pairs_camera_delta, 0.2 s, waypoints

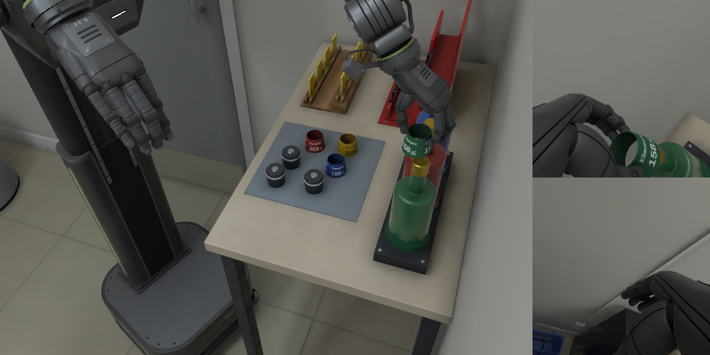R -144 -68 544, 9 69 72, 71 46 -53, 81, tips 13 -10 103, 18 89 104, 3 90 105, -11 90 102, -24 88 86. L 241 -71 784, 8 68 73, -81 -38 45, 33, tips 13 -17 104, 20 -63 106, 5 -63 105, -8 -35 47, -18 -35 42. Base. Camera 823, -9 -69 -72

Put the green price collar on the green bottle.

R: position x=+0 y=+0 z=+0 rotation rx=+0.1 ry=+0.0 rz=+0.0 | L: position x=+11 y=+17 z=+1 rotation rx=-0.3 ry=+1.6 rz=+1.1 grip=-15 thumb thumb_x=+1 thumb_y=-12 thumb_z=-2 index index_x=-1 index_y=+6 index_z=-1 middle middle_x=+0 middle_y=+6 middle_z=-1 ring ring_x=+0 ring_y=+1 ring_z=+1 little little_x=+0 little_y=+1 little_z=+1 | base forward=+0 left=+0 turn_left=+0.0
